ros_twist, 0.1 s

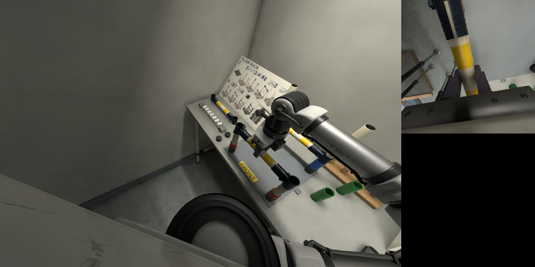R 573 -117 176, 0 0 -100, 70 -71 0, 27. Base. Camera 243 22 621, 61 19 -77, 29 -96 0

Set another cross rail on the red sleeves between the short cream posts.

twist: {linear: {x: -0.003, y: 0.002, z: -0.019}, angular: {x: 0.00, y: 0.00, z: 0.00}}
gripper: {position: 0.016}
cmd_vel: {linear: {x: 0.000, y: 0.000}, angular: {z: 0.00}}
